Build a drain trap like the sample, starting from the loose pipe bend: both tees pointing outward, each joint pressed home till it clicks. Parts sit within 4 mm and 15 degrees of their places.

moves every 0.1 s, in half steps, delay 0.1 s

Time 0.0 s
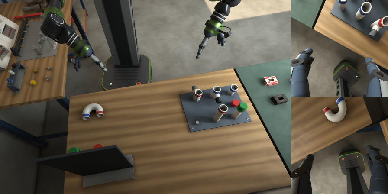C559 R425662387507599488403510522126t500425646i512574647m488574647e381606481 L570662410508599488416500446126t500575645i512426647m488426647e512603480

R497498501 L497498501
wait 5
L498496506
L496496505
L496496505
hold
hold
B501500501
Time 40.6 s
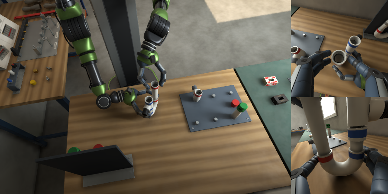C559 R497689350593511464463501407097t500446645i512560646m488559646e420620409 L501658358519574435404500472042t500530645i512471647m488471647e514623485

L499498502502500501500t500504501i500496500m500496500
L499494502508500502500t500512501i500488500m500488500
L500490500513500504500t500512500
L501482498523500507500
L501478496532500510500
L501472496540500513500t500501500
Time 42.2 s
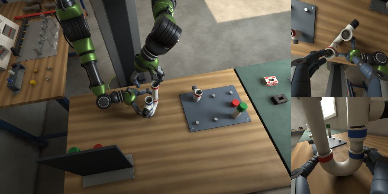C559 R497689350593511464463501407097t500446645i512560646m488559646e420620409 L494649355499600496404498472066t500542645i512459647m488459647e513618445

L493536502
L497542503
L499550504
L499550502m500503501
Li500505502m500506502
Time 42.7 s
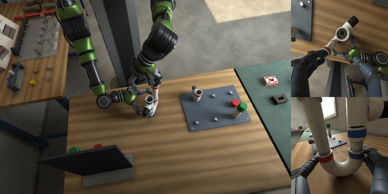C559 R498689350592511463463500407097t500446645i512560646m488559646e420620409 L492653354500600501404500471071t500542645i512455645m488454645e512617442

L497544501i500508502m500509502
Li500510503m500512503
Li500512503m500514503
Li500514503m500516503
L497530503i500516502m500519503
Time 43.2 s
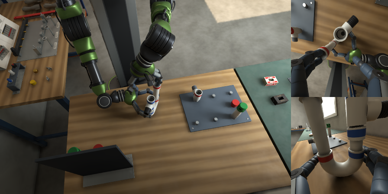C559 R498689350592511463463499407097t500445645i512560646m488559646e420620409 L492653354504600501405504470075t500542645i512450645m488449645e512617441

L497510503i500518502m500521502
L506488502t500495500i500511501m500504501
L519468500492502512500i500512500m500498500
L551466499481500507500t500495500i500505500
L587480503471498499500t500495500i500505500m500494500
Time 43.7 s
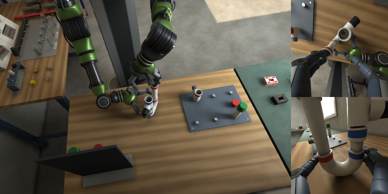C559 R497689350593511464463501407097t500445645i512560646m488559646e420620409 L493651354501600501404501471062t500539646i512463647m488458647e512618442

L618504506463498492500t500495499i500503499m500507499
L633518505458498487500t500497500i500502500m500503500
L640524503457498484500t500499500m500511500
L640526501457496484500t500495500i500503500m500503500
L639528500457496482500t500487497i500510498m500509499
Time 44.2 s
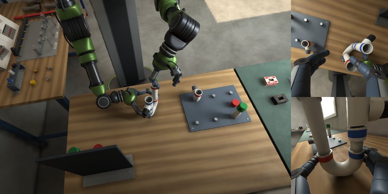C559 R497689350593511464463501407097t500445645i512560646m488559646e419620409 L516651353506597476405498470054t500534645i512467647m488458647e517621454

L638530502457496482500t500501500i500499500m500505500
L638528502457496482500i500497500m500505500
L638528502457496482500
L638530502457494482500
L638530502457494482500
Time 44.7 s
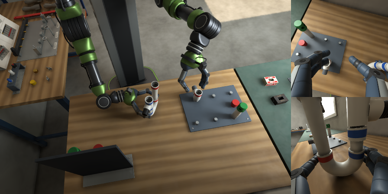C559 R497689350593511464463501407097t500445645i512560646m488559646e420620409 L546657352517584448405500468049t500533645i512468646m488466646e518623465

L638530502457496484500
L639528500457496484500
L636530495459496483500
L633534486461494483500
L612536473469496486500
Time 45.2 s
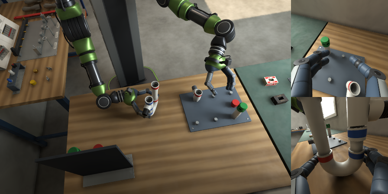C559 R497689350593511464463501407097t500445645i512560646m488559646e420620409 L575663351527561426406499465050t500534645i512467646m488467646e521623465

L577536462
L541526463
L514514475
hold
hold
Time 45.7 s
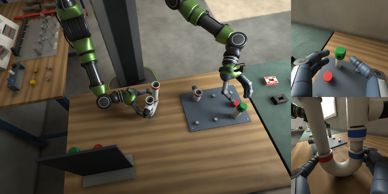C559 R498689349592511464463501407097t500445645i512560646m488559646e420620409 L592669344532549419407500464050t500534645i512467646m488467646e532620456

hold
hold
L504506489
L507514477498500499500
L508520467
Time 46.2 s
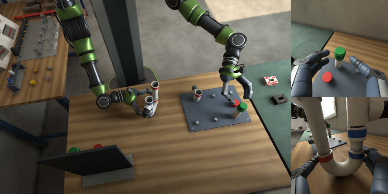C559 R498689350592511464463501407097t500445645i512560646m488559646e420620409 L591670344532549419407500464050t500534645i512467646m488467646e532619456

L508520467498498499500
L505514477
hold
hold
Lt500496500i500504500m500504500
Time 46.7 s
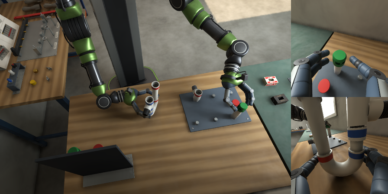C559 R498689350593511464463501407097t500445645i512560646m488559646e420620409 L593673338533548418407500463050t500534645i512467646m488467646e536617450

Lt500495500i500505500m500505500
Lm500505500
Lt500495500i500505500m500505500
Lt500495500i500505500m500505500
Lt500495500m500505500
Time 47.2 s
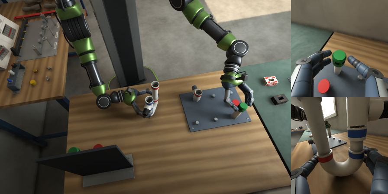C559 R498689350592511464463501407097t500445645i512560646m488559646e420620409 L593673338533548419407500463039t500528645i512473646m488472647e536617450

Lt500495500i500504500m500505500
Lt500495500i500504500m500505500
Lt500500501i500505500m500505500
Lt500494498i500505499m500505499
Lt500479492i500515495m500515495
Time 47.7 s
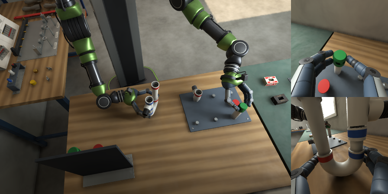C559 R498689350592511464463501407097t500445645i512560646m488559646e420620409 L593673338533548419407500463031t500525646i512477647m488478647e536617450

Lt500467482i500523490m500523490
L499494502t500465481i500526488m500527488
L499476502i500528488m500528488
L493454502t500468484i500529488
L465438504502500501500
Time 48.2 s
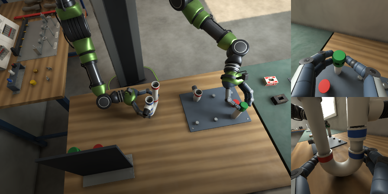C559 R498689350593511464463501407097t500445645i512560646m488559646e420620409 L593672338533548419407500463026t500520644i512477646m488478646e536617450

L431432505
L401432508502500501500
L381436510502500501500
L373440510
L370442511502500501500
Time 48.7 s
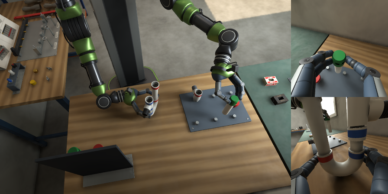C559 R497689350593511464463501407097t500445645i512560646m488559646e420620409 L576658339533550420407501463026t500520644i512477646m488478646e525621459

L370442511501502503500
L370442511501500503500
L370442511501500503500
L370442511502500501500
L370442511502502501500
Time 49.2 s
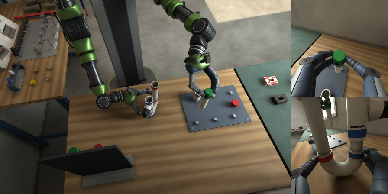C559 R497689350593511464463501407097t500445645i512560646m488559646e420620409 L549646341533552421407500462026t500520644i512477646m488478646e515623471

L370442511503502503500
L370444511
L371442509t500469484i500530487m500529487
L373444510501500503500
L377446511503500503500
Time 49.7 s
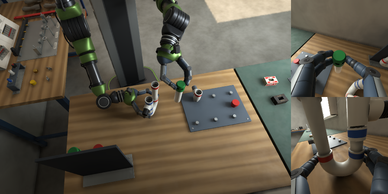C559 R497689350593511464463501407097t500445645i512560646m488559646e420620409 L522635343532554422407500463026t500520644i512477646m488478646e513623477

L394452510
L417462509
L450478505
hold
L493496502
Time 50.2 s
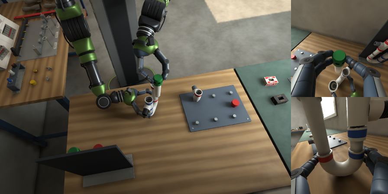C559 R497689350593511464463501407097t500445645i512560646m488559646e420620409 L503627344531555423407500462026t500520644i512477646m488478646e514623475

hold
hold
L488498498
L477500495501502498500
L462500488
L454504485501500498500
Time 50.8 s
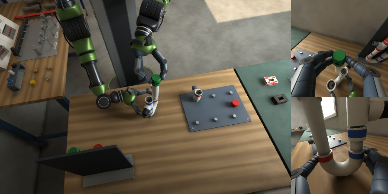C559 R497689350593511464463501407097t500445645i512560646m488559646e420620409 L501627344531555422407500463026t500520644i512477646m488478646e513623474

L462510488
L477516495
L490522499t500469486
L497522501
L499520502
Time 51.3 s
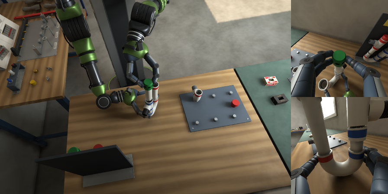C559 R497689350593511464463501407097t500445645i512560646m488559646e420620409 L495629341532555423407501463026t500521644i512477646m488478646e513623471

L499518502
L499512504
hold
hold
hold
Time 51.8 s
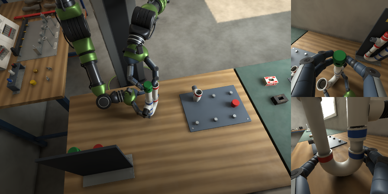C559 R497689350593511464463501407097t500445645i512560646m488559646e420620409 L495633341532555423407501463026t500521644i512478646m488479646e513623472

L499512502
L499524502
L499534502
L499538502
L499544504
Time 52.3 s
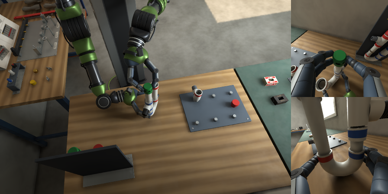C559 R497689350592511464463501407097t500446645i512560646m488559646e420620409 L494635341532554422407500463026t500521644i512478646m488479646e513623473

L500552506t500466482i500527489m500527489
L502552507
L504550508
hold
hold
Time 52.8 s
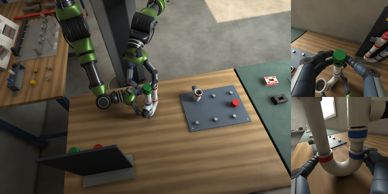C559 R497689350592511464463503407097t500446645i512560646m488559646e420619408 L494636340532552420407499463026t500521644i512478646m488479646e513623473

L506532508
L506514506
L506498506
L505484504
L503484503
hold
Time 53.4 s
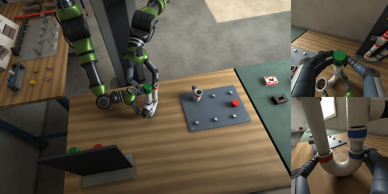C559 R497689350593511464463502407097t500445645i512560646m488559646e420620409 L494636341531555422407500463026t500521644i512478646m488478646e513623473

L501486503
hold
hold
hold
Lt500482493i500515495m500515495
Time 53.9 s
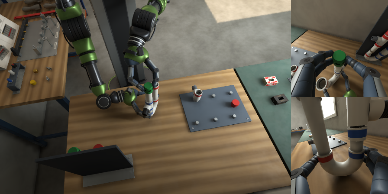C559 R498688349593510464463501407097t500445645i512560646m488559646e420620410 L495635341531555423407501463026t500521644i512478646m488478646e513623473

L499494502t500501500i500501500m500501500
Lt500501500i500499500m500499500
Lt500502500i500498500m500498500
Lt500503500i500496500m500497500
Lt500508500i500491500m500493499
Lt500509501m500492500
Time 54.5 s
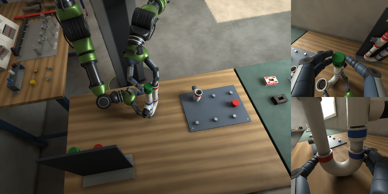C559 R497689350592511464463501407097t500445645i512560646m488559646e420620409 L495633341531555422407501463032t500524644i512476647m488475647e513623473

Lm500494500
hold
hold
L496494511t500502500i500499500m500499500
L489482528
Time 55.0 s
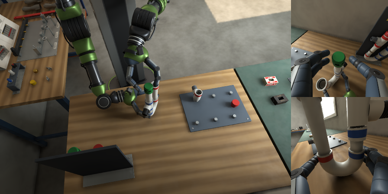C559 R497689350593511464463501407097t500445645i512560646m488559646e420620409 L495634341531555423407501463048t500533645i512468647m488468647e513623473

L497482547500502500500
L521498566500504500500
Rt500541495m500466498 L553526570502506501500
L580552564504508501500
L596568556506508502500
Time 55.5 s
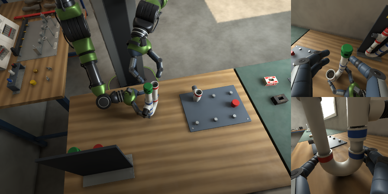C559 R497689350593511464463501407097t500446645i512560646m488559646e420620409 L499634352529556422406501465050t500534645i512468647m488467647e515623482

L604576550506508502500
L604580548506508502500
L604580548506508502500
L604580548504508501500
L604580548504508501500
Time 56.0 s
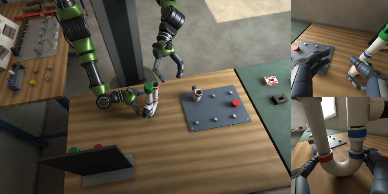C559 R497689350593511464463501407097t500446645i512560646m488559646e420620409 L521651362523560423404501471050t500534645i512468647m488467647e511621495

L604580548504510501500
L604578548506510502500
L602580541506508502500
L600584530506508502500
L581580509
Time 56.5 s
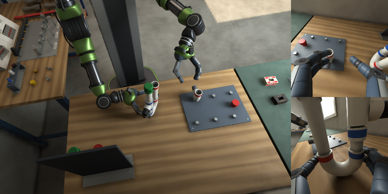C559 R497689350593511464463501407097t500446645i512560646m488559646e420620409 L543668371517562424402500478050t500534645i512467647m488467647e504621491

L553566485
L527544475
L511524480
hold
hold
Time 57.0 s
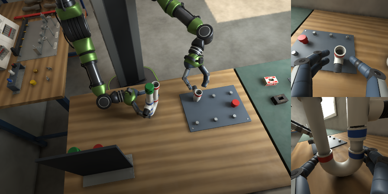C559 R498689350593511464463501407097t500446645i512560646m488559646e420620409 L552680369515563424402500480050t500534645i512467647m488467647e509623481

hold
L501508490
L503516478
L504524468503500499500
L504526468
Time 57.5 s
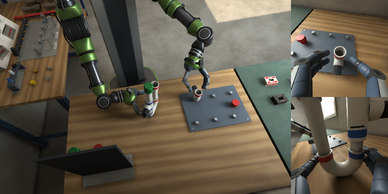C559 R497689350593511464463501407097t500446645i512560646m488559646e420620409 L552682366516563424402500480050t500534645i512467647m488467647e510623479

L501518477
hold
L499502497
Lt500496500i500504500m500504500
Lt500495500i500505500m500505500
Lm500505500
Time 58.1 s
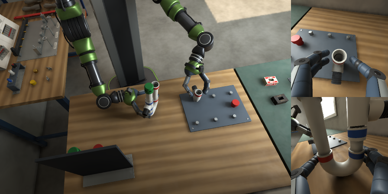C559 R497689350593511464463501407097t500446645i512560646m488559646e420620409 L553685363516564425402501480049t500534645i512468647m488468647e513623475

Lt500495500i500505500m500505500
Lt500495500i500505500m500505500
Lt500495500i500505500m500505500
Lt500495500i500505500m500505500
Lt500495500i500505500m500505500
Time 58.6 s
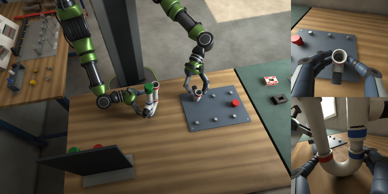C559 R498689350593511464463501407097t500446645i512560646m488559646e420620409 L553685363516564425402501480034t500526645i512475647m488475647e513623475

Lt500500501i500505500m500505500
Lt500496499i500503499m500503499
Lt500487495i500509497m500509497
Lt500478491i500514495m500514495
L499496502t500478491i500515495m500515495
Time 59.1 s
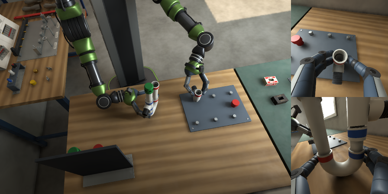C559 R498689350593511464463501407097t500446645i512560646m488559646e420620409 L553685363516564425402501480029t500524646i512478647m488478647e513623475

L499480502i500517494m500517494
L497460501
L484434503500506500500
L467416506502514501500
L446406510502524501500
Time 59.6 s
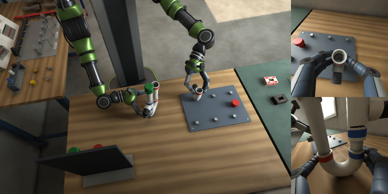C559 R498689350593511464463501407097t500446645i512560646m488559646e420620409 L552679363515564425402501481027t500522645i512478646m488478647e512623476

L431402512502530501500
L425400512504534501500
L422402513504536501500
L422402513504536499500
L420402512502536501500
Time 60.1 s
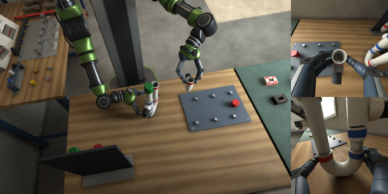C559 R497689350593511464463501407097t500446645i512560646m488559646e420620409 L538659365499566425400500501027t500522645i512478646m488478647e510623479

L421402510502536501500
L425406512504534501500
L438420510504530501500
L451438508502522501500
L471464505502514501500
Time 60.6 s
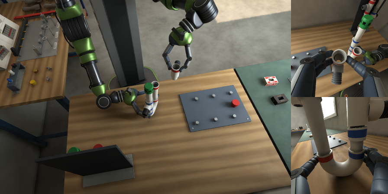C559 R497689350593511464463501407097t500446645i512560646m488559646e420620409 L522639367481568429403500526027t500522645i512478646m488478647e512623477

L486482504
hold
hold
hold
hold
L487500494
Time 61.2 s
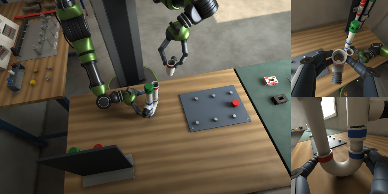C559 R498689350593511464463501407097t500446645i512560646m488559646e420620409 L518635367477569431405500532027t500522645i512478646m488478647e513623475

L475500486
L455500475497500501500
L441502467
L432502462499502502500
L434504464499502502500
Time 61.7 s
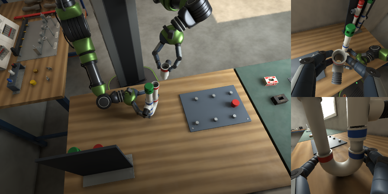C559 R498689350593511464463501407097t500446645i512560646m488559646e420620409 L511635363477568431405500532027t500522645i512478646m488478647e514623474

L450510473
L469516484
L485520495
L494522500499500502500
L497522501
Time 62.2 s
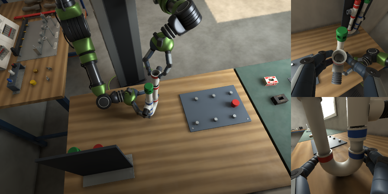C559 R497689350593511464463501407097t500446645i512560646m488559646e420620409 L502638358475568431405499532027t500522645i512478646m488478647e514623472

L499520502
hold
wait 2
L499500502
hold
Ri500462499m500465499
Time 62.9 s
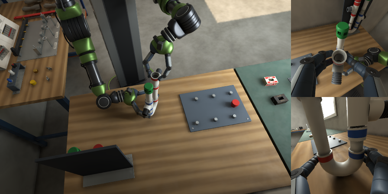C559 R497689350593511464463501407097t500446645i512560646m488559646e420620409 L502642358475568431405498532027t500522645i512478646m488478647e514623473

L499502502
L499508502t500481493
L499512502t500490497i500509497m500509497
Lt500499500i500501500m500501500
Lt500501500i500499500m500498500
Lt500502500i500497500m500497500
